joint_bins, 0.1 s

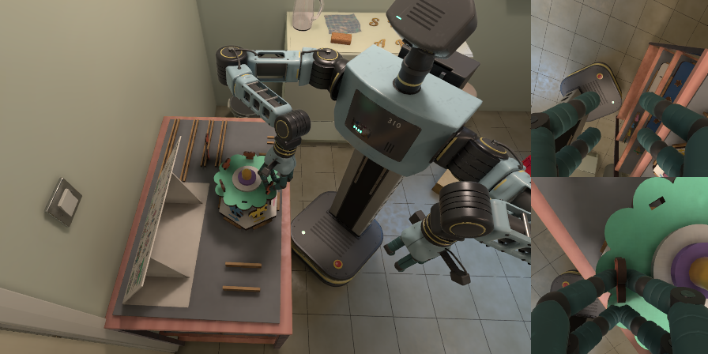R joints 93 49 -85 134 -98 94 -19, 383 -132 182, 24 -3 -97, 20 -98 8, 0, tips 19 -7 130, 19 8 131, -19 5 130, -19 -5 130. L joints 116 68 -85 122 -66 109 34, 359 251 307, 0 0 -100, 91 -41 0, 33, tips 19 25 131, 19 -25 131, -19 -25 131, -19 25 131. Torso joints 732. Base. Camera 717 186 936, -37 -39 -84, -72 69 0

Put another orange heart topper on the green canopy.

128 128 128 127 129 128 128 0 128 128 128 128 128 128 128 128 128 128 128 128 128 128 128 128 128 128 128 76 128 128 128 128 128 128 128 128 128 128 128 128 128 128 128 128
